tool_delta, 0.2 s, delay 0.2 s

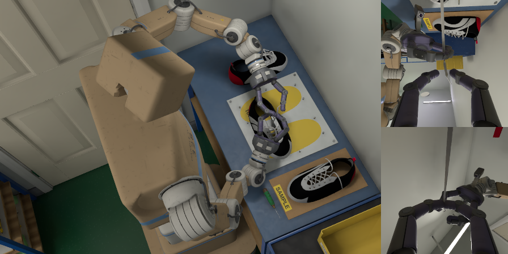R 120 1463 706, 40 -44 80, -91 -13 39, 0, tips 0 -7 130, 0 4 131. L 117 1429 702, 36 30 -88, 93 0 38, 20, tips 0 19 146, 0 -18 146. Base. Camera 1660, -11 90 41, 99 12 0

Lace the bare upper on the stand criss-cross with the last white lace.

R505502497497504504500t500507496i500490494 L500502469499504496499t500500500i500500500 B500500500
